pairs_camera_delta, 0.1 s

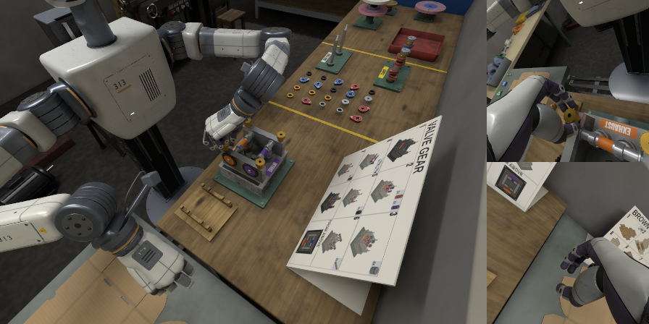R -138 226 492, 6 59 80, 83 43 -37, 24, tips 15 27 124, 23 66 126, 7 67 125, -9 40 66, -21 39 59. L -55 -52 655, 5 60 80, 99 -15 5, 23, tips 16 -26 125, 24 -64 125, 6 -65 125, -10 -43 56, -22 -42 51. Camera 657, -6 -59 -80

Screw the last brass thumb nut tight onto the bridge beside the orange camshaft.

R: position x=+0 y=-1 z=+0 grip=+1 thumb thumb_x=+0 thumb_y=+0 thumb_z=+0 index index_x=+0 index_y=+0 index_z=+0 middle middle_x=+0 middle_y=+0 middle_z=+0 little little_x=+0 little_y=+0 little_z=-1 | L: position x=+1 y=+0 z=+1 rotation rx=-1.0 ry=-11.6 rz=-16.9 grip=+4 thumb thumb_x=-1 thumb_y=+2 thumb_z=-1 index index_x=+0 index_y=-4 index_z=+0 middle middle_x=+0 middle_y=-2 middle_z=+0 ring ring_x=+0 ring_y=+0 ring_z=+0 little little_x=+0 little_y=+0 little_z=+0
